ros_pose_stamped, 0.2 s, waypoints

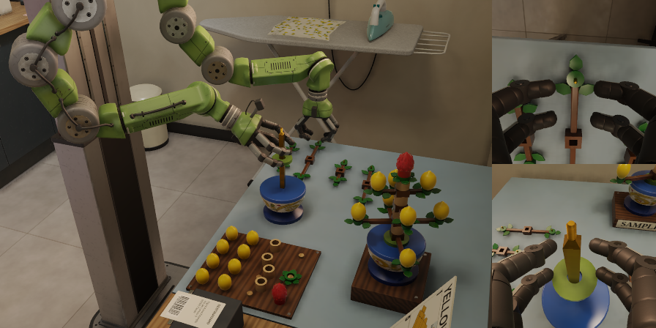R 477 -1 198, 82 14 -55, 17 -99 0, 33, tips 18 -25 146, 18 24 145, -18 33 146, -18 -32 147. L 457 368 36, 0 0 -100, 100 3 0, 35, tips 18 26 131, 18 -25 130, -18 -25 131, -18 25 130. Base. Camera 888 -1132 899, -36 77 -52, 92 39 -5
right_pose: {position: {x: 0.4774, y: -0.0013, z: 0.1985}, orientation: {x: -0.876, y: -0.074, z: -0.474, w: 0.042}}
right_gripper: {position: 0.0329}
right_thumb: {thumb_x: 0.0184, thumb_y: -0.0250, thumb_z: 0.1455}
right_index: {index_x: 0.0184, index_y: 0.0239, index_z: 0.1455}
right_middle: {middle_x: -0.0184, middle_y: 0.0328, middle_z: 0.1465}
right_ring: {ring_x: -0.0184, ring_y: -0.0322, ring_z: 0.1465}
left_pose: {position: {x: 0.4572, y: 0.3676, z: 0.0362}, orientation: {x: 0.695, y: 0.719, z: -0.002, w: 0.001}}
left_gripper: {position: 0.0351}
left_thumb: {thumb_x: 0.0184, thumb_y: 0.0257, thumb_z: 0.1306}
left_index: {index_x: 0.0184, index_y: -0.0254, index_z: 0.1304}
left_middle: {middle_x: -0.0184, middle_y: -0.0253, middle_z: 0.1309}
left_ring: {ring_x: -0.0184, ring_y: 0.0254, ring_z: 0.1304}
base: {forward: 0.0000, left: 0.0000, turn_left: 0.000}

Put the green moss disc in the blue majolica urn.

right_pose: {position: {x: 0.4773, y: -0.0016, z: 0.1253}, orientation: {x: -0.875, y: -0.072, z: -0.478, w: 0.038}}
right_thumb: {thumb_x: 0.0184, thumb_y: -0.0253, thumb_z: 0.1453}
right_index: {index_x: 0.0184, index_y: 0.0236, index_z: 0.1454}
right_middle: {middle_x: -0.0184, middle_y: 0.0260, middle_z: 0.1456}
right_ring: {ring_x: -0.0184, ring_y: -0.0253, ring_z: 0.1455}
left_pose: {position: {x: 0.4575, y: 0.3677, z: 0.0359}, orientation: {x: 0.697, y: 0.717, z: 0.002, w: 0.001}}
left_index: {index_x: 0.0184, index_y: -0.0254, index_z: 0.1307}
left_middle: {middle_x: -0.0184, middle_y: -0.0256, middle_z: 0.1310}
left_ring: {ring_x: -0.0184, ring_y: 0.0254, ring_z: 0.1307}
base: {forward: -0.0006, left: 0.0004, turn_left: 0.000}
